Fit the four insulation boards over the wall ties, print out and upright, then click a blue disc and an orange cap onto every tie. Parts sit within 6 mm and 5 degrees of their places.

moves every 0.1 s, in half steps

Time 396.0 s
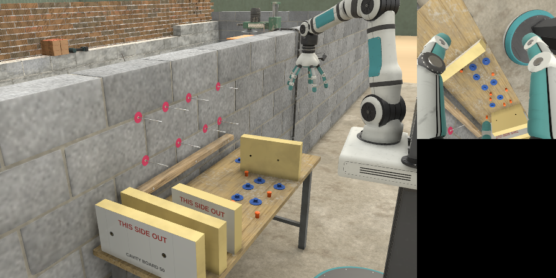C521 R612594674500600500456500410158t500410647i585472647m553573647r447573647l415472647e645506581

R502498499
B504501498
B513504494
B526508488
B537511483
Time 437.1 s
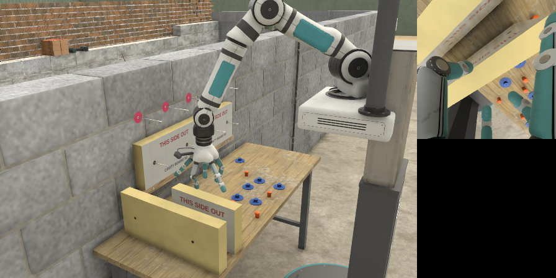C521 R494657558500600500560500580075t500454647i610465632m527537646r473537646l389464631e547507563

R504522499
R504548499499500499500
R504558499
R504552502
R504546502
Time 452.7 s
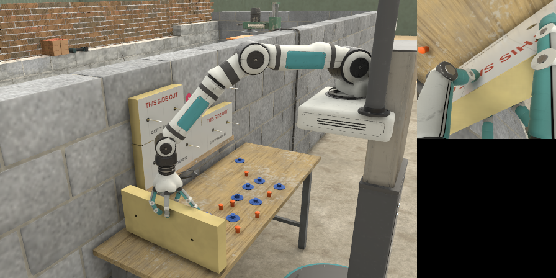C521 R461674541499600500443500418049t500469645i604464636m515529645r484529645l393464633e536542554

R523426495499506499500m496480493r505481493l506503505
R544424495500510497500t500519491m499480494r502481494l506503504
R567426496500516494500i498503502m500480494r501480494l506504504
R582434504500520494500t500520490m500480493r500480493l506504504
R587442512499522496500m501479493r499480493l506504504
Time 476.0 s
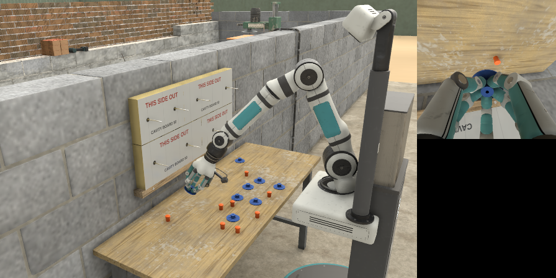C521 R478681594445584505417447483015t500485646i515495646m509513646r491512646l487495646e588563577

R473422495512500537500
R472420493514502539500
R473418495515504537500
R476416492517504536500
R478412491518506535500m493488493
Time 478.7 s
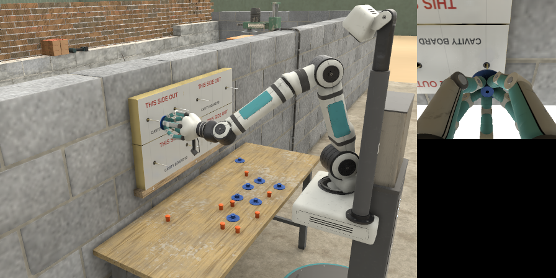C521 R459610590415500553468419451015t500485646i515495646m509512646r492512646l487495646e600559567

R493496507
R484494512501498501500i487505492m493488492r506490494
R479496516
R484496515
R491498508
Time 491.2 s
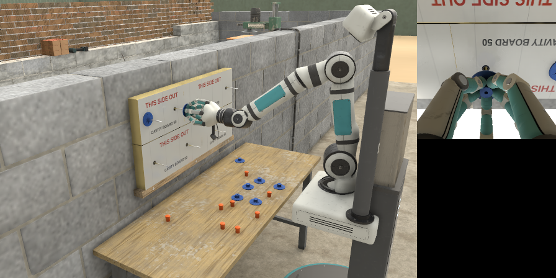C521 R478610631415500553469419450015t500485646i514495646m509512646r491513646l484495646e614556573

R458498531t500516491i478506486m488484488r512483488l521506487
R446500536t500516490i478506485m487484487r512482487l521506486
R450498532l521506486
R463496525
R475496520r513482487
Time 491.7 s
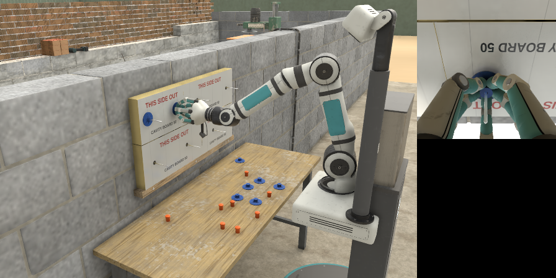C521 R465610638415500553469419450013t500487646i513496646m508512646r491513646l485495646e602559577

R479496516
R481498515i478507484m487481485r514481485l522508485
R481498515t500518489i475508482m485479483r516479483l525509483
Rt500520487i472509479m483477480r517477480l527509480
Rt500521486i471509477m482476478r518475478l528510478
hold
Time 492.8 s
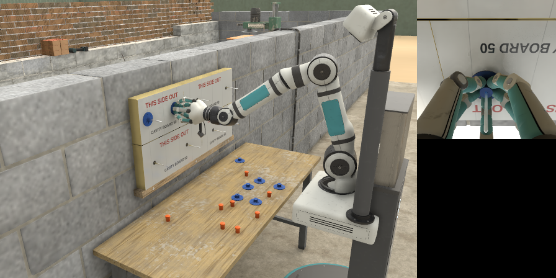C521 R464610639415500553469419450016t500484646i514496646m509512646r490514646l484494646e600559578

R516498494m500501499r499501499
R532498484t500498499i502499499m501502499r498502499l498499499
R557498467t500493500i508497500m504506500r496506500l493498500
R578500455499500499500t500489500i512496500m507510500r494509500l490497500
R594510460495496491500t500489501i511496501m506509501r495508501l491497501
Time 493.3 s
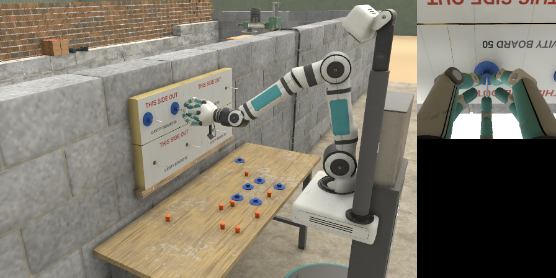C521 R477611632415501553468419451033t500476646i523493646m514519646r485521646l477492646e611557574

R600524470488494484500r497504501
R598544483484494477500
R591562490483496472500
R581576494481496471500
R571584495480498469500
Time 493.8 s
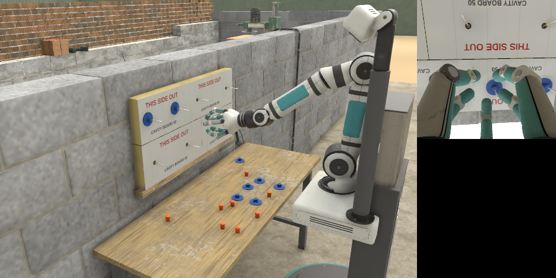C521 R501627627416528546452421461041t500471646i527491646m516523646r483523647l473491646e633557566

R562590497482500468500
R557594500483500467500
R554596502483500467500
R552594501480500467500
R552590501480502467500
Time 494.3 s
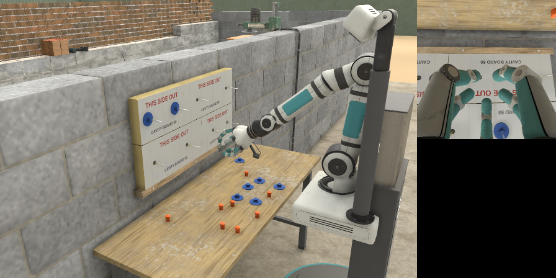C521 R516653626429559539430434473041t500471646i528491646m516523646r483523647l473491646e634557564

R552586501479502465500
R551580502479502465500
R551572502480502467500
R551568502480502467500
R548564502480502467500
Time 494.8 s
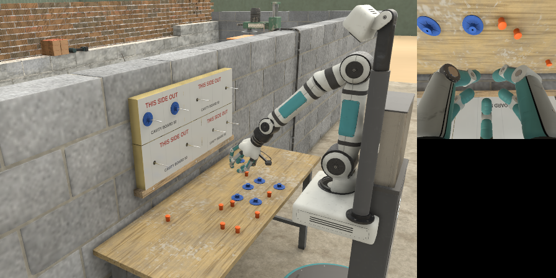C521 R530674626452584527412455485041t500471646i528491646m516523646r483523647l473491646e627556567

R545562502482500465500
R545560502482500465500
R544558501480502467500
R543558499480502467500
R544558501480502467500
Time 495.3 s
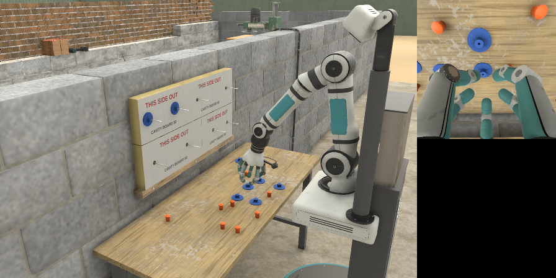C521 R542691625481598510402482491041t500471646i528491646m516523646r483523647l473491646e614557576

R545556499482502468500
R537552499486500472500
R528546498488500478500
R517528498
R506508500499500496500
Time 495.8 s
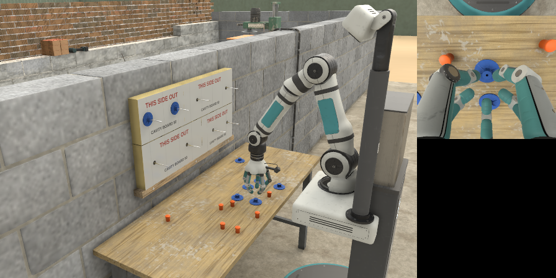C521 R550702625500600500400500493041t500471646i528491646m516523646r483523647l473491646e601560586

hold
hold
hold
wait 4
R500520497t500503500i497501500m499498500r502497500l502501500
R500542497t500504500i496501500m498497500r503496500l504501500
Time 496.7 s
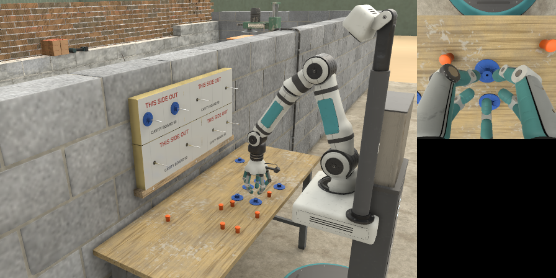C521 R550704624500600500400500493041t500472646i527491646m516523646r484523647l473491646e600560587

R501548499m498496500r503496500
R501540501500502503500t500505500i495502500m497496500r503495500l505502500
R501536501t500507500i493502500m496494500r504494500l507503500
R501532499t500510500i490503500m494492500r506492500l509503500
R501518499t500510500i490503500m494491500r503496500l510503500
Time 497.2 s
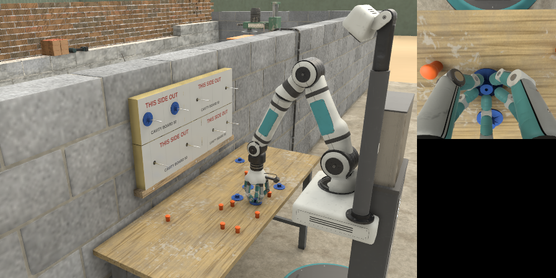C521 R550715624499600500400499494023t500481646i519494647m512516647r489515647l481494647e592565593

Rt500504500i495502500m497496500r503495500l505502500
Rt500498500i501500500m497496500r500499500
Rt500503498i495501497m497496497r504494496l505501497
Rt500508496i489503494m494492494r507490493l510503494
R503498500t500511494i485505491m492489491r509488491l514505491
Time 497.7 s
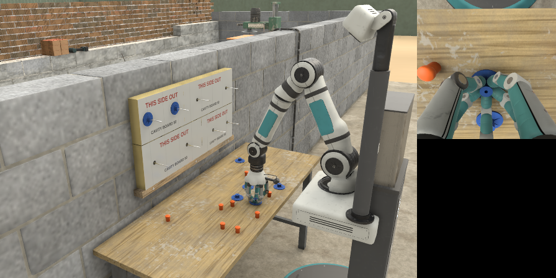C521 R550715624499600500400499494014t500484646i515495646m509512646r491512646l485495646e591565593

R501482501t500510495i486505492
R497462506503500503500m492490493
R487444515511500512500r508489493l513503493
R476434524518500519500
R470432530523502525500
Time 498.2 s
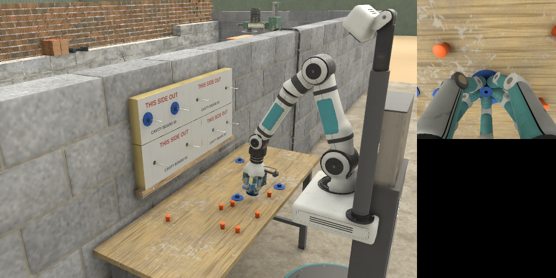C521 R546703628490599509401490493014t500485646i515495646m509511646r491512646l486496646e600560587

R467432533523502528500
R467432533524502529500
R469430534524502529500
R467428533523502531500
R466428534521500529500
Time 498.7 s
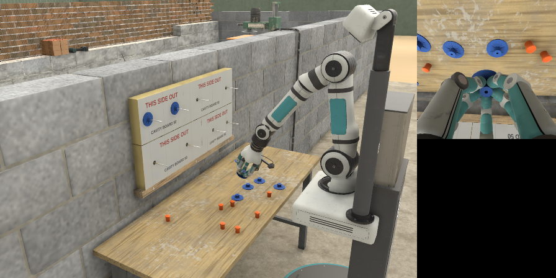C521 R536684638464588530407465490014t500485646i515495646m509511646r491512646l486496646e614557576

R466424534521500529500
R466422534523502531500
R467420535523502531500
R467418535521500532500
R469414537521498532500
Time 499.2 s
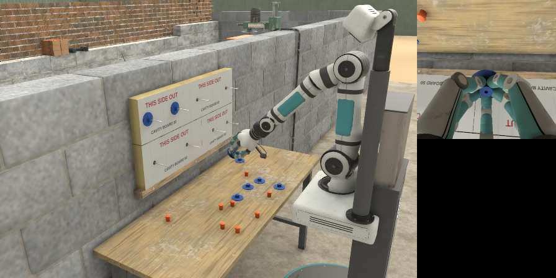C521 R526663647442567546420443481014t500485646i515495646m509511646r491512646l486496646e623556569

R470414535521498532500
R470412533521498532500
R472410531521498532500
R473410533518498532500
R475412531518496532500
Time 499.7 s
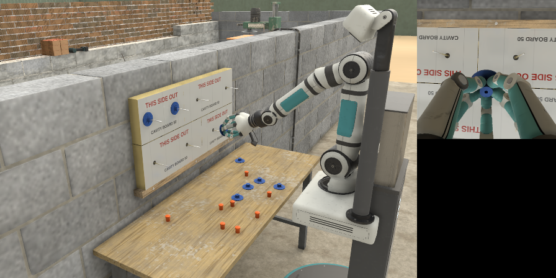C521 R517638656425539554439427468014t500485646i515495646m509511646r491512646l486496646e626556566

R477412529520496533500
R480410526520496533500
R480412526517494533500
R479416527516494532500t500510495m492491494
R473434527513494526500
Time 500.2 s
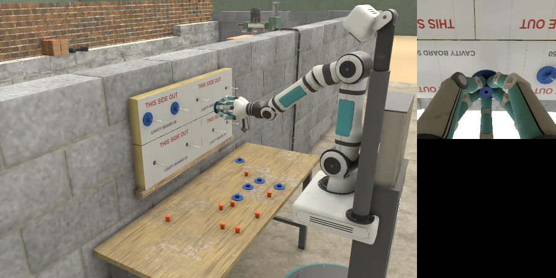C521 R510614663416506554464419453014t500485646i515495646m508512646r491512646l486496646e624556568

R472454526509496519500
R481476518
hold
R503496500501500501500
hold
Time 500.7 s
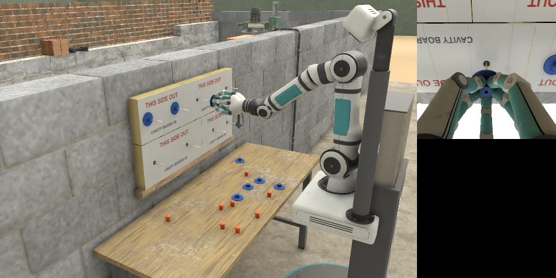C521 R507610666415500553469419450014t500485646i515495646m508512646r491512646l486496646e621556571

hold
R494502505
R487502509
R484502509
R485500508
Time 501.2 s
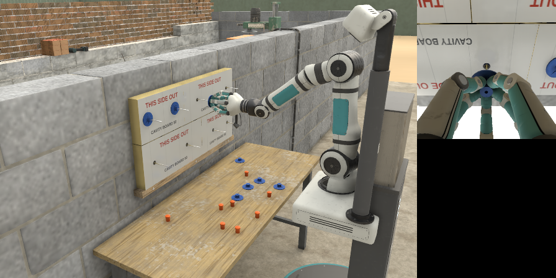C521 R504610667415500553469419450014t500485646i515495646m508512646r491512646l486496646e619556573

R487498509
R487498509
R493500507
hold
Rt500510494i487506492r509490492
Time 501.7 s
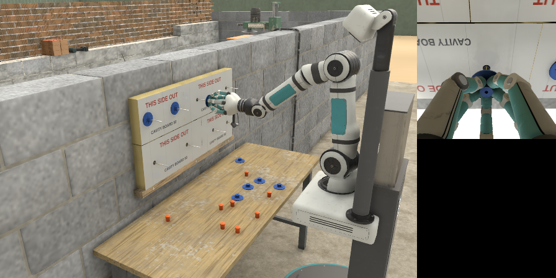C521 R502610669415500553469419450014t500485646i515496646m508512646r491512646l486496646e616556575

hold
hold
hold
R480498513t500515491i479507486m488483487r514482486l520506487
R458498528t500521486i471509478m483476479r519475478l528509479
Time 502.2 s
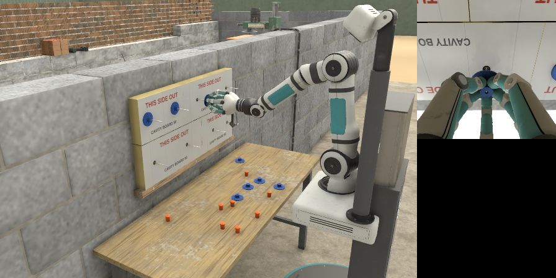C521 R499610671415500553469419450013t500486646i515496646m508512646r491512646l486496646e615557577

R448500534499500499500t500522485i470509477m482476478r519474477l529509478
R452498533r519475477
R461498525l528507478
R471498519
R478498515
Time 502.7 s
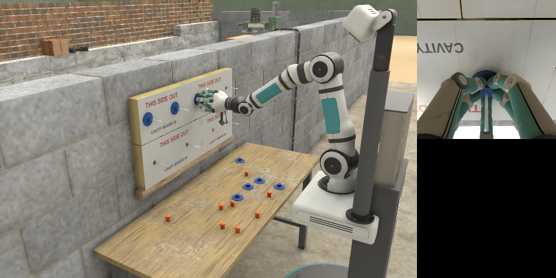C521 R488610677415500553469419450012t500486645i514496646m508511646r491512646l486497645e606559585

R482500513t500521486m482476477r518475477l529507478
R481500515
hold
hold
R487500509t500516490i477507484m486481484r514480484l522506484
R493500507t500506497i492502496m495493496r505493496l508502496
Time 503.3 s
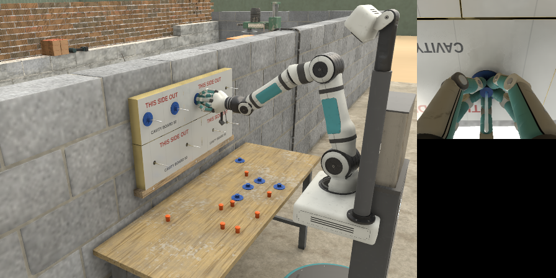C521 R488610678415500553469419451012t500486645i514496646m508511645r491511645l486497645e605559585

R497500503t500499500i500500501m500500501r500500501l500500501
R504500499i501500500m500501500r500501500l499500500
R516500491m500501500r500501500
R532500482t500500499i500500499m500500499r500500499l500500499
R560498464t500497500i502499500m502501499r499501499l499499499
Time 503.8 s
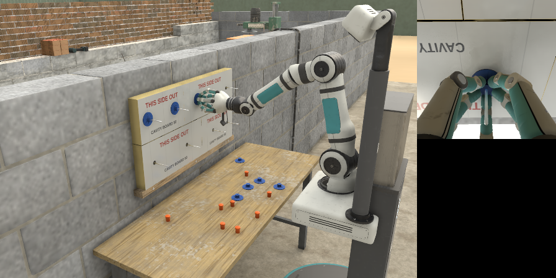C521 R491610676415500553469419451017t500484646i516496646m509513646r489514647l483497646e608558583

R580500454500502497500t500493500i507497500m504505499r497504498l494497499
R592512459499508487500t500489501i510496500m507509500r494508500l490496500
R595530470495514477500t500490501i510496501m506509501r494508501l490496501
R589544478491516470500r496506501l493497501
R581556485490516466500
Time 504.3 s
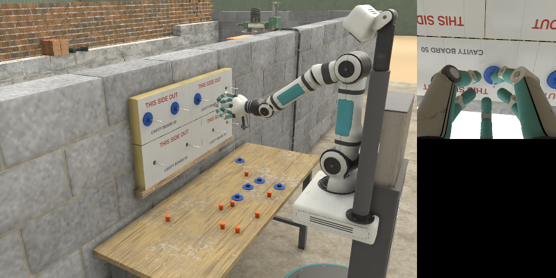C521 R514616666421514559454423456039t500472647i526492647m516522646r484522646l474492646e625556567

R572568493489514464500
R565574497486512464500
R558578501485510465500
R557582503483510464500
R554586505482508465500
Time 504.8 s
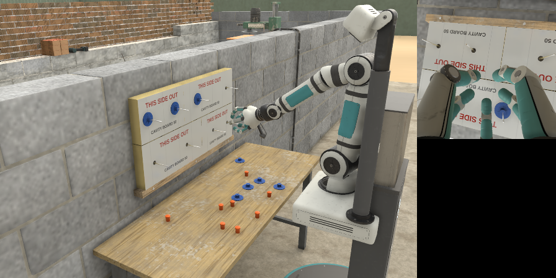C521 R531637665437545563427439471041t500471647i527491647m517523646r483523646l473492646e630557562

R554586505480506467500
R559584505477506466500
R562582503477506466500
R565580497476504468500
R568576495474504469500
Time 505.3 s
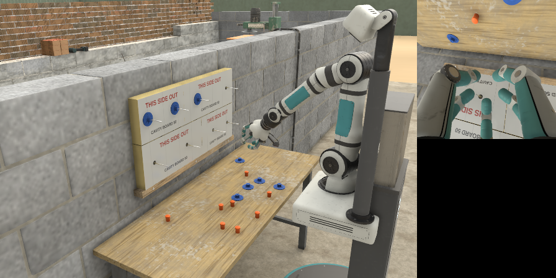C521 R547661665458573554410460485041t500471647i527491647m517523646r483523646l472492646e625556567

R568572495473504470500
R567572493472502472500
R565568494473500473500
R565566494471500475500
R563564494469498475500
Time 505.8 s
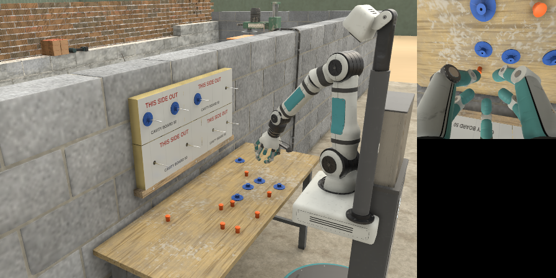C521 R565681663480592533402481494041t500471647i527491647m517523646r483523646l472492646e618556577

R563564494467498476500
R561564493468498477500
R558564493468496480500
R548558494472496485500
R537550496479498489500
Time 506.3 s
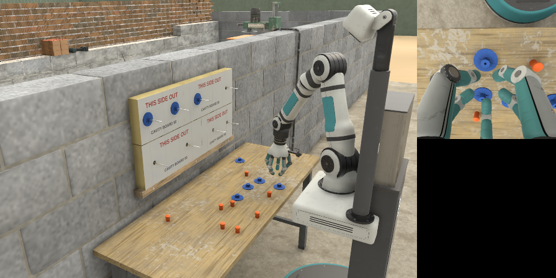C521 R581698660497600505400498494041t500471647i527491647m517523646r483523646l472492646e611560595

R521528497489500494500
hold
R501498499
hold
R500502500t500502500i498501500m499499500r501499500l501500500
